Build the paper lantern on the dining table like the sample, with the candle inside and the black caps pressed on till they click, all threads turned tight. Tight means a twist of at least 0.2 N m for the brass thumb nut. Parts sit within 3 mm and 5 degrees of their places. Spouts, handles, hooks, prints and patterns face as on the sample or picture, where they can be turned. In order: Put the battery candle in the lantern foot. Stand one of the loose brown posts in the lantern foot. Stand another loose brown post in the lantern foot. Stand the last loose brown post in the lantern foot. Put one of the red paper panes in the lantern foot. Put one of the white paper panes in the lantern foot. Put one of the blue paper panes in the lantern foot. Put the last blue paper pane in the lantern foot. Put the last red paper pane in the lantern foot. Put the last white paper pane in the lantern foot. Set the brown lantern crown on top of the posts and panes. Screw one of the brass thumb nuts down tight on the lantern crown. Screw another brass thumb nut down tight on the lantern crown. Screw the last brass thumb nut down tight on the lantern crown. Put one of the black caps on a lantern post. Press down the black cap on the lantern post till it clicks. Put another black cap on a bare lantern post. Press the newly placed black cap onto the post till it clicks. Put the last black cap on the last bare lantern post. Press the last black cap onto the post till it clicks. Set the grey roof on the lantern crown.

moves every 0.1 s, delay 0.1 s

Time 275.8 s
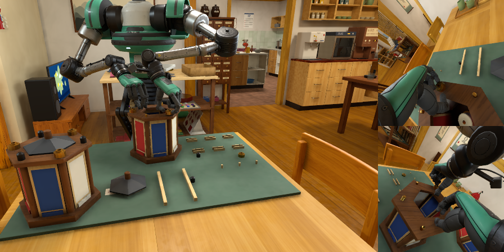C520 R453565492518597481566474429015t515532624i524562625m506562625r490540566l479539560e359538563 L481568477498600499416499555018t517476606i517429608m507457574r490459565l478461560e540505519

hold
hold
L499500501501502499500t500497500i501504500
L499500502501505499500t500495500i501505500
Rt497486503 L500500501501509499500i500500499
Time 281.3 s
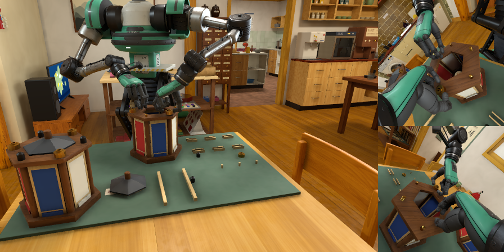C520 R453565492518597481566474429014t515532624i524562625m506562625r490540566l479539560e359538563 L481568477500600501600500497019t524476607i517430607m506455563r489458556l478458551e554491530

L500500500500461501500t495500500m500500506r500501504
L500500500499466500500t495500500m500500506l501502505
L500500500499468500500t496500499i499500500m500500506r500501507l501501503
L500501500500468500500m500501505
L500501500500467500500l500500502
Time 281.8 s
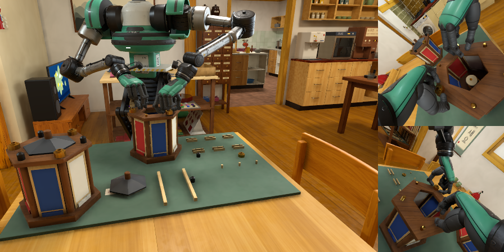C520 R453565492518597481566474429014t515533624i524562625m506562625r490540566l479539560e359538563 L481568478499600501580500560018t518476606i517430607m506456571r490460562l478460556e561487540

Rt498488502 L500500499500467500500t499501500m500500502r500500502
L500500500500462500500
L500500499499456500500m500500501l500500502
L500499499499451500500e487514480
L500499499499447500500l501500501
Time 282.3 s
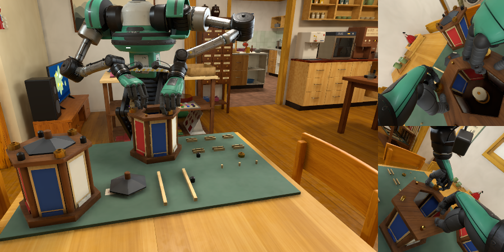C520 R453565492518597481566474429014t515533624i524562625m506562625r490540566l479539560e359538563 L481568478499600501522499597019t517477606i517429608m506457574r490460566l478460558e560490539

L500500499499445500500l501500501
L500501500500444500500
L500501501501444499500l500501501e462525467
L499501501501444499500i500501500
Rt497487502 L498500501501456499500
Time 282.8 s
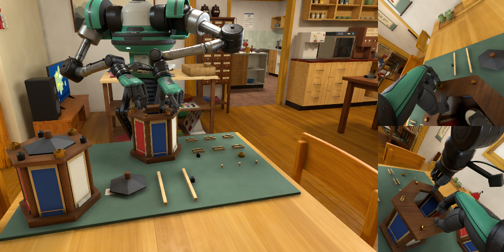C520 R453565492518597481566474429014t515532624i524562625m506562625r490540566l479539560e359538563 L482568478498600499430499572019t517477606i517429608m506457574r490460566l478461560e546501524

Rt497487501 L499501501502478499500
hold
L500501500
Li500502499
hold
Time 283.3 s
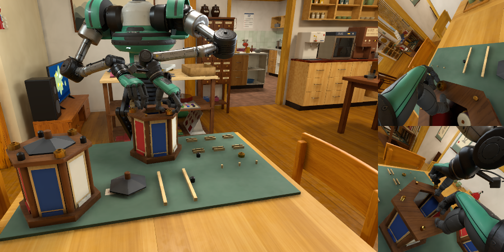C520 R453565492518597481566474429015t515532623i524562625m506562625r490540566l479539560e359538563 L481568478499600500412499548019t517477606i517429608m506457574r490460566l478461560e538507519

Rt497488503 L499500500t500497500i500501500
Rt497489503 L499500501500502500500t500495500
L499499501500504500500
Rt498489502 L500500500500508500500i500501499
L501501498500514500500
L501501498500530500500t500499500
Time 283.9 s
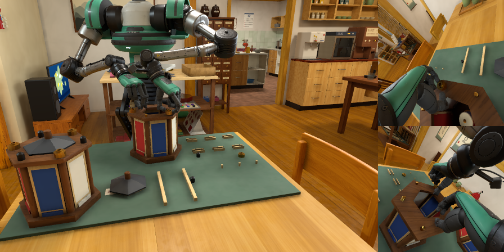C520 R453565492518597481566474429015t515532624i524562625m506562625r490540566l479539560e359538563 L481568479499600500417499556015t517472606i517428608m506457574r490460566l478461560e539506519

L501500498500546500500t500503500
L501500498500553500500t500499499i501505499m500500498r500499499l501500499e536472527
L501500498500554500500t500495498i501509497m500500497r500500497l501500497
L500500498500555500500t501491497i502511496m500500497
L499500499500555501500m500500497r500500497l501500497
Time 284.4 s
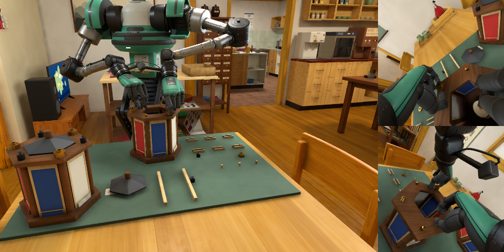C520 R453565492518597481566474429015t515532624i524562625m506562625r490540566l479539560e359538563 L482568478500600501487499599011t517470605i517431607m506457572r490460564l479461558e554495530

L498500500501550501500t501494498i502510496m500500497r500500497l501499497
L498500501501544501500m500500497
L497500501500540501500m500500497r500500497l500500498
L497500500500536501500t502494498i502511497m500500497r500499497l500500498
L497500500500533501500t502493497i502511496m500500497l500500498
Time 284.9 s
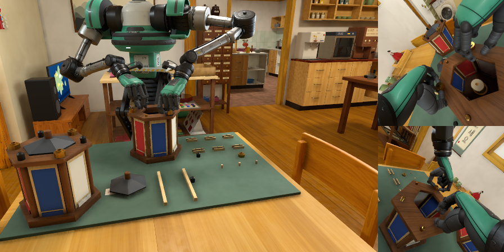C520 R453565492517597481566474429016t515531624i524562625m506562625r490540566l479539560e359538563 L482568478500600501565500576009t516468605i517432607m506457567r490460560l479460554e562487541

Rt498490502 L497500500501533501500t503492497m500500497r500499498l500499498
L497501501501534500500t503490497i502511496r500499498
L497500501501536500500t503490496m500499498l500499499
Rt499491502 L496500501501537501500e490505483
L496501501501544501500m500499499r500498499l500499499e483508474
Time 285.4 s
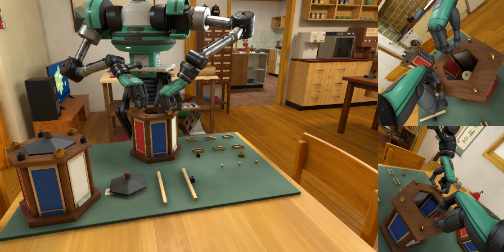C520 R453565492517597481566474429015t515531624i524562625m506562625r490540566l479539560e359538563 L482568477500600500597500525010t517470606i518434608m506456563r490459557l478459552e560488537

L495501502501551500500
L495501502502555500500
L495501503502555500500
L495501503502556500500e464509466
L495501503502556499500e462506468
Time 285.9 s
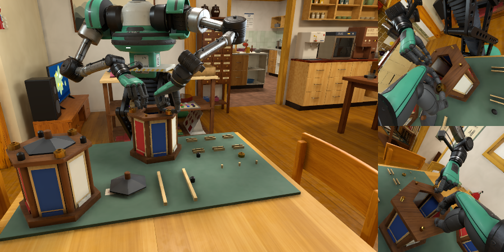C520 R453565492517597481566475429016t515531625i524562625m506562625r490540566l479539560e359538563 L482568477499600499578500437011t518471606i518435608m506455563r490457556l478458551e548493522

L496501504502556499500e463504472
Rt498492501 L496501504502555499500e465502476
L497501504502555499500e468500480
L497501504501556499500e474498485
L498501504501556498500e479496488
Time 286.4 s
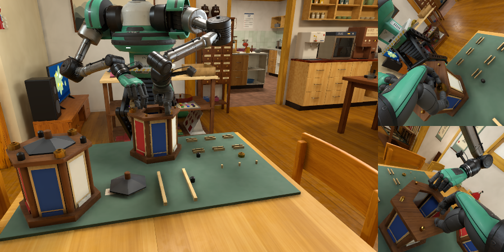C520 R453565492517597481566475429016t515531624i524562625m506562625r490540566l479539560e359538563 L481568477499600500488499401011t519471606i518436608m506455563r490457556l478458551e531494509

L498501504501553498500e484496491
L498500503501535498500
L498500502501514499500
hold
Rt498493501
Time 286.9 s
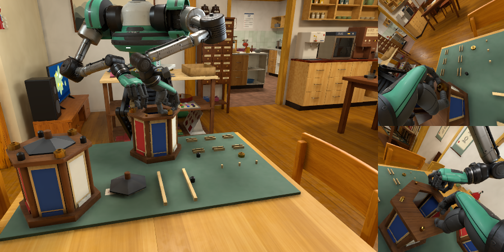C520 R453565492517597481566475429016t515531624i524562625m506562625r490540566l479539560e359538563 L482568478499600500433499426010t520471606i518435608m506455563r490457556l478458551e525492506

L498500501501499499500t498490496i500507497
L498500502501493499500t499496499i500503499
L497500502502484499500t500501500i501500500
L498500502502468499500t500502500i500499500
L498500500501453500500t500502500i500498500
Rt497493502 L500500499500446500500t500503500i500497500e519503510
